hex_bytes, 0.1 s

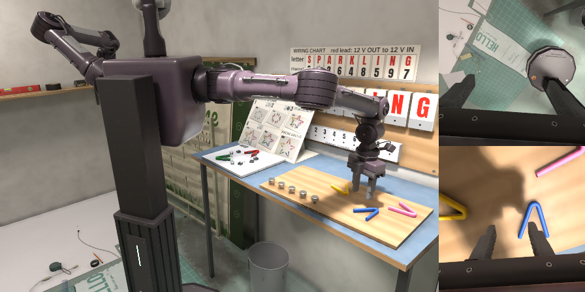R 449 497 873, -1 100 0, 36 0 -93, 48. L -530 240 1438, 0 100 0, 92 0 -40, 110. Base. Camera 571, -2 33 94, 100 5 0

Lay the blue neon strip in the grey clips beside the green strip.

81988C82D81A80E80E90E800800800800800800000800800800
